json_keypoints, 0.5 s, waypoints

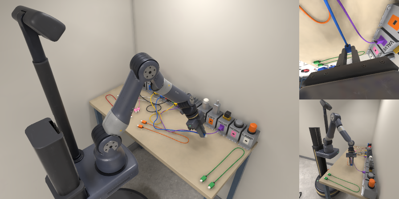R 523 -200 76, 22 -45 -87, 96 25 11, 17. Base. Camera -222 -645 939, 52 61 -60, 75 -66 -3
{"arm": {"points": [497.6, -145.5, 179.9, 505.7, -204.1, 73.9, 541.1, -194.9, 77.9]}, "base": [0.0, 0.0, 0.000]}

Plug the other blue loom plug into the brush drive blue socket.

{"arm": {"points": [485.5, -0.2, 239.3, 518.2, -46.1, 132.9, 533.9, -33.8, 134.3]}}
